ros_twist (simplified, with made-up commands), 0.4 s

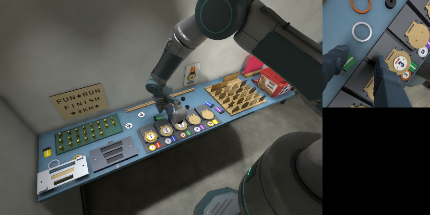R 594 17 54, -9 -28 -96, -99 -8 12, 53. Base. Camera 195 440 733, 51 -46 -73, -67 -74 0

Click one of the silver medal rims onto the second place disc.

twist: {linear: {x: 0.054, y: -0.126, z: -0.040}, angular: {x: -0.01, y: -0.03, z: 0.08}}
gripper: {position: 0.053}
cmd_vel: {linear: {x: 0.000, y: 0.000}, angular: {z: 0.000}}
